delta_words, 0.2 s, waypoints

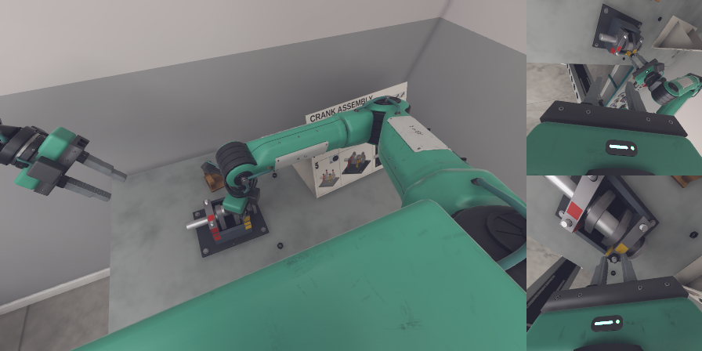R -53 551 278, 0 100 1, 32 -1 95, 25. L -309 369 240, 62 78 -3, 68 -52 52, 44. Base. Head -22 54. Camera 682, 0 81 59, 100 0 0

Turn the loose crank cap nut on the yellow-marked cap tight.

R away 1 ccw 29 L right 0 B500500500 E500500
